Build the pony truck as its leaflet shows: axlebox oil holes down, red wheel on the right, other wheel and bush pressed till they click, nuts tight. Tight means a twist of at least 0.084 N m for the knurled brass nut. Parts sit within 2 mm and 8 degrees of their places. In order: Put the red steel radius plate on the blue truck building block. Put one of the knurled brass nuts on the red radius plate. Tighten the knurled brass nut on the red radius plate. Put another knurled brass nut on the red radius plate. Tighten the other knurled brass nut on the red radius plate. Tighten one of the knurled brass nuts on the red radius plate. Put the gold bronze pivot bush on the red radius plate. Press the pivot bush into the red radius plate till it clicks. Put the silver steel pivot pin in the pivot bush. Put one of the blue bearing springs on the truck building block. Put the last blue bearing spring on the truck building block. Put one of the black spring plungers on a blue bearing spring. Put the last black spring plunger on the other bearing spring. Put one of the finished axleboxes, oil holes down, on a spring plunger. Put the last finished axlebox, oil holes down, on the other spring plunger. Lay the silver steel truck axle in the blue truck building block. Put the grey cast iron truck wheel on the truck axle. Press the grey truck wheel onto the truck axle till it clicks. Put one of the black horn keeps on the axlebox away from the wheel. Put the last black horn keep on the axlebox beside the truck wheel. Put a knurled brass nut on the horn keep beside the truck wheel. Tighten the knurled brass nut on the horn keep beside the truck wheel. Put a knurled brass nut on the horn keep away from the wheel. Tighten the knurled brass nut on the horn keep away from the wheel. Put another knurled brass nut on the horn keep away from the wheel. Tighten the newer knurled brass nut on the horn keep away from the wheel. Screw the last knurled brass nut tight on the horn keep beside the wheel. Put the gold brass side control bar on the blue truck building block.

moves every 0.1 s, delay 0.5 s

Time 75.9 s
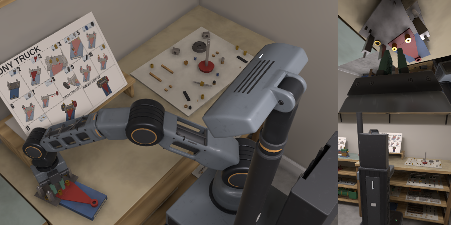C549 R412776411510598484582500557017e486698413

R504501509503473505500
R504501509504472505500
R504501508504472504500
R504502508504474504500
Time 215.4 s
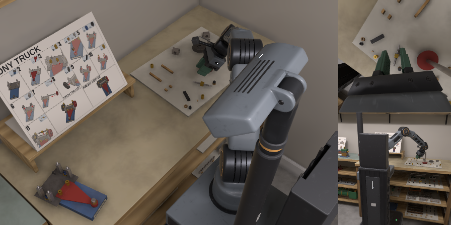C549 R533772541446584497494499600027e556688468

R507502500
R514508501
R519514501
R521520501
R519522501
R513519501
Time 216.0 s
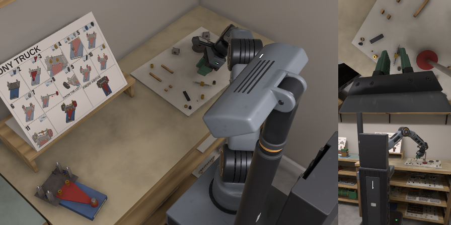C549 R534772541446584498494499600027e556688469

R507513501
R502506500
hold
hold
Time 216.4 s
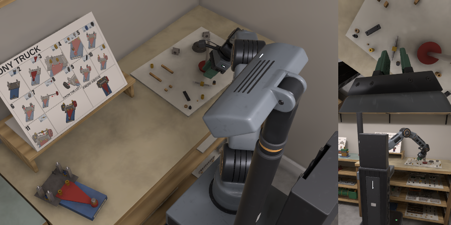C549 R541777541446584498494499600027e559691471

hold
hold
R500502500
R500504500
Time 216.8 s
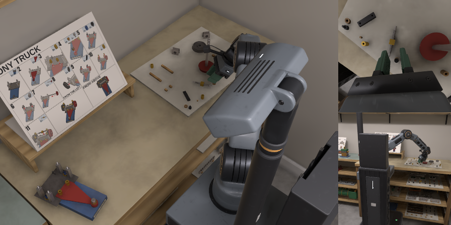C549 R545783542446584498494499600027e561695473

R500507500
R500508500
R500506500
R500504500
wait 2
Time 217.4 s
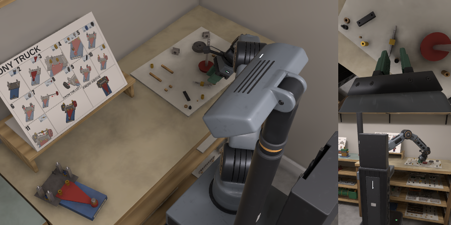C549 R545784541446584498494499600027e561695473

R500500500500500500497
R500500500500500500496
hold
R500500500500500500497
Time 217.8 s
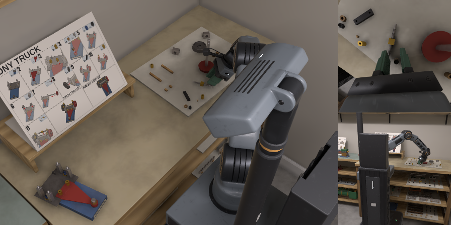C549 R545787541446584497494499600027e561696474

hold
R500500500500500500497
hold
R500500500500500500497
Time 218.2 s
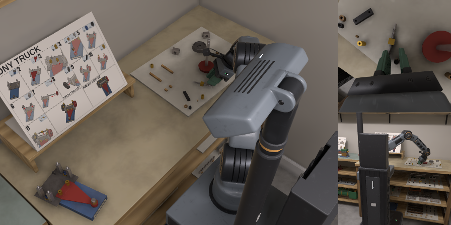C549 R545787541446584497494499600023e561697474

hold
R500500500500500500497
hold
R500500500500500500497
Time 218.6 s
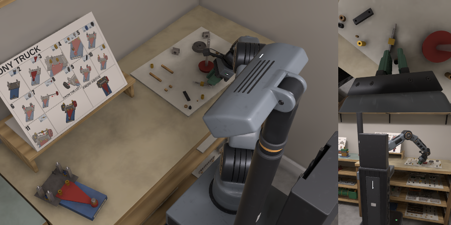C549 R545787541446584497494499600017e561697474

hold
hold
hold
hold
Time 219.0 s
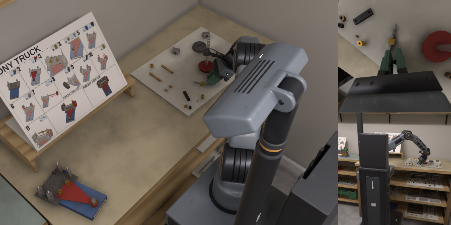C549 R545787541446584498494499600012e561697474

R500497500
R499493499
R496487496
R490483491500499500500
R480482481501498499500
R469483470503497497500
R460485461505494496500
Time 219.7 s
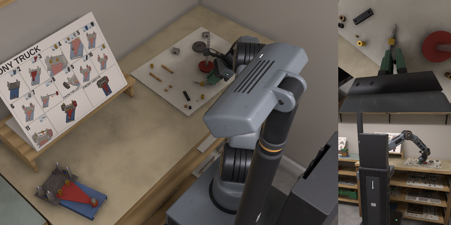C549 R545787542446584497494499600011e561696474

R456488457506492495500
R454490455506491494500
R453490454506491493500
R453490453506491493500
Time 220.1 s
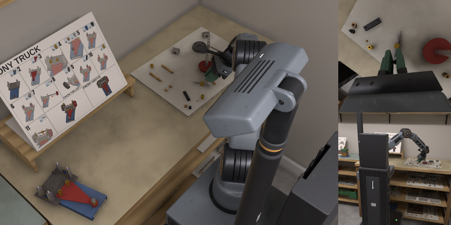C549 R540781538446584497493499600011e559690470

R453491454506490494500
R453492454506490494500
R453493454506490493500
R452492454505490493500
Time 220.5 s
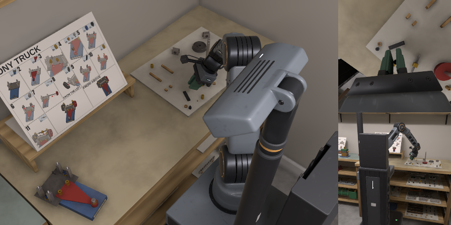C549 R522775520453588500483491598011e549676456

R452492454505490494500
R453493454505490494500
R453494453504490493500
R453494453504490493500
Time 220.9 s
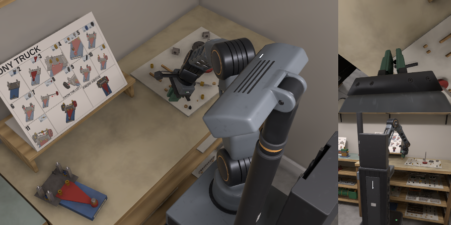C549 R502771501462592502468485593011e541668441

R452494454504490493500
R452494454503490493500
R452496454503490493500
R452496454503489493500
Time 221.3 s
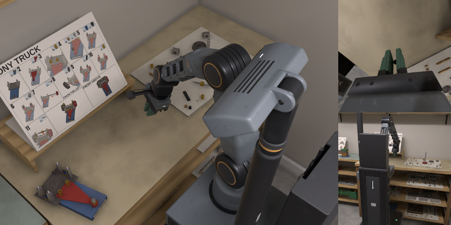C549 R482768481471595505453481586011e536665429

R452497454503489492500
R452497454503490492500
R452498453502490492500
R452499453502490493500
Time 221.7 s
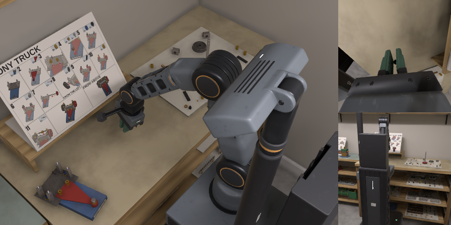C549 R462766462480598507439482577011e529665423

R453500454502490493500
R454501455502490493500
R456503457501490493500
R459505460501491494500
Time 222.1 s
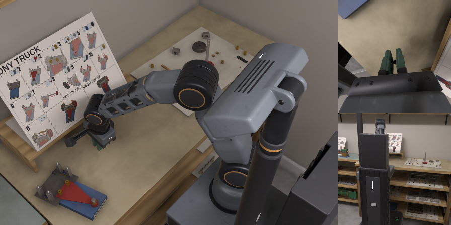C549 R441764442490599510426486566011e516670418

R462507463500493495500
R466510467500496497500
R470514471500498499500
R477519478
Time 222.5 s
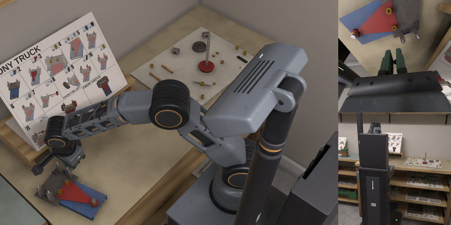C549 R421764423499599513416493554011e499681411

R485522486
R492525493
R496524497
R498519500
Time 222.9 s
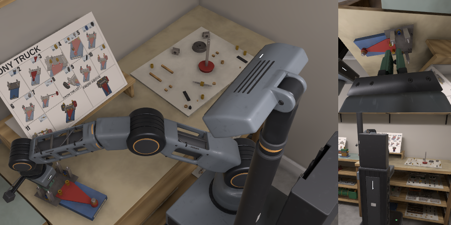C549 R405767407506599514411499545011e485700404

R499513501
R500507501
hold
hold
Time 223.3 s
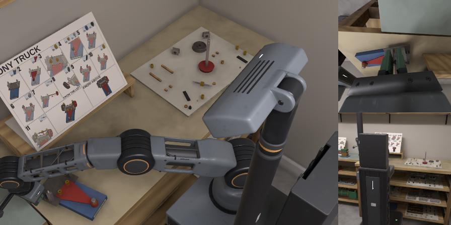C549 R398776400506599514411499545011e478714400

hold
hold
R501500501
R502501503
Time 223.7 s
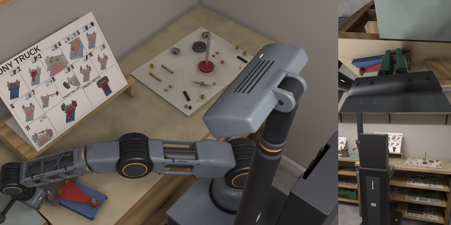C549 R397782400506599514411499545011e478717400

R503501505
R503502506
R502502505
R502503504
R501503502
R501503501
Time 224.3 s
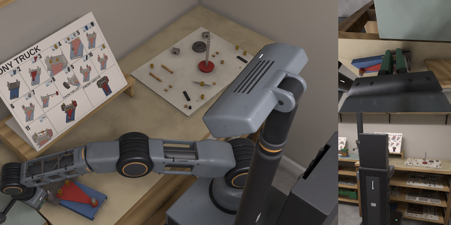C549 R398782400506599514411499545011e478716400

R500504500
R500504500
R500504500
hold
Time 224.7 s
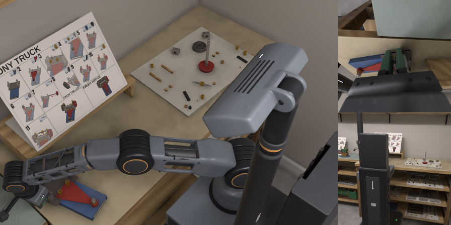C549 R399783402506599514411499545011e478715401

hold
R500502500
hold
hold
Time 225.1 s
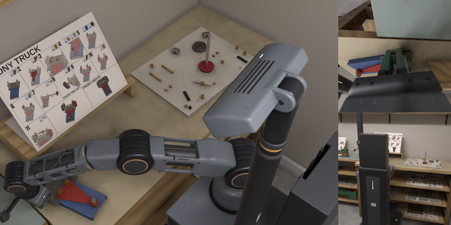C549 R399785402506599514411499545011e478715401

hold
R500501500
hold
R500500500
hold
hold
R500500500500500500509
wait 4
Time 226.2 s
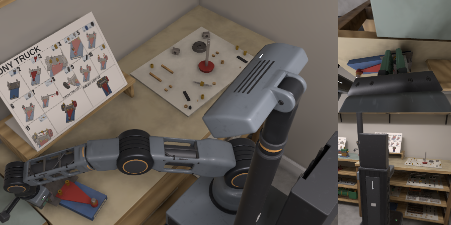C549 R399785402506599514411499545011e478715401

hold
R500501500
R499502499
R498504497
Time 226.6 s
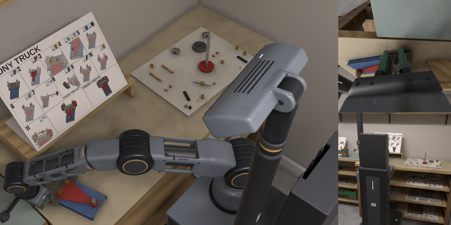C549 R399785402506599514411499545020e478715401

R498506495
R498507495
R498506496
R499503498
R500501499
hold
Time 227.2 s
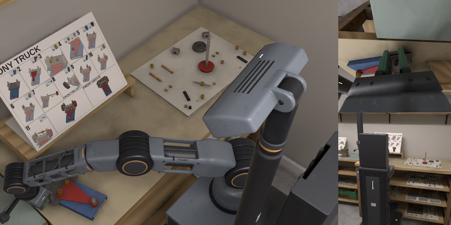C549 R398786402506599514411499545020e478716401

R500500500500500500496
hold
hold
hold
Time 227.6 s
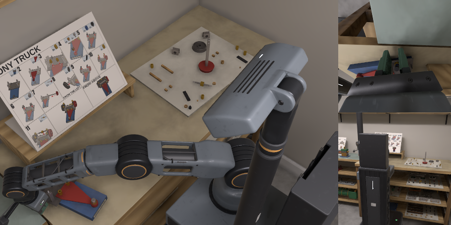C549 R398788400506599514411499545020e477719400

R500500500500500500496
hold
R500500500500500500497
hold
hold
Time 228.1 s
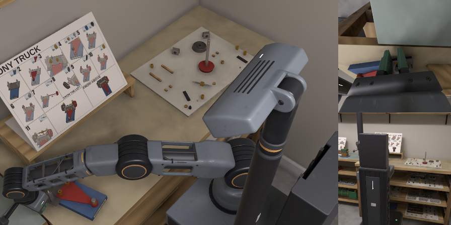C549 R398788400506599514411499545016e477719400

hold
hold
hold
R500500500500500500503
